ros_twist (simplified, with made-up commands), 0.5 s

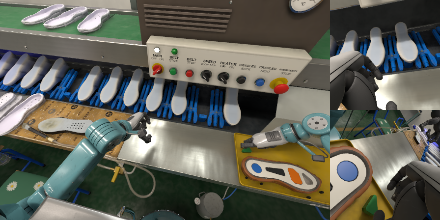R 472 -283 44, 18 4 -98, -20 98 0, 28, tips 16 17 106, 16 77 108, 6 44 74. L 426 134 110, 15 -48 -87, -95 -31 0, 31, tips 16 -15 107, 16 -78 108, 7 -43 74. Base. Head 12 50. Camera 150 16 587, 63 13 -77, 21 -98 0

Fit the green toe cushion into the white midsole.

right_twist: {linear: {x: 0.008, y: 0.010, z: -0.020}, angular: {x: 0.00, y: -0.02, z: 0.41}}
right_gripper: {position: 0.028}
right_thumb: {thumb_x: 0.000, thumb_y: 0.000, thumb_z: 0.000}
right_index: {index_x: 0.000, index_y: 0.000, index_z: 0.000}
right_middle: {middle_x: 0.000, middle_y: 0.000, middle_z: 0.000}
left_twist: {linear: {x: 0.000, y: 0.000, z: 0.000}, angular: {x: 0.00, y: 0.00, z: 0.00}}
left_gripper: {position: 0.031}
left_thumb: {thumb_x: 0.000, thumb_y: 0.000, thumb_z: 0.000}
left_index: {index_x: 0.000, index_y: 0.000, index_z: 0.000}
left_middle: {middle_x: 0.000, middle_y: 0.000, middle_z: 0.000}
cmd_vel: {linear: {x: 0.000, y: 0.000}, angular: {z: 0.000}}
head: {pan: 0.00, tilt: 0.00}
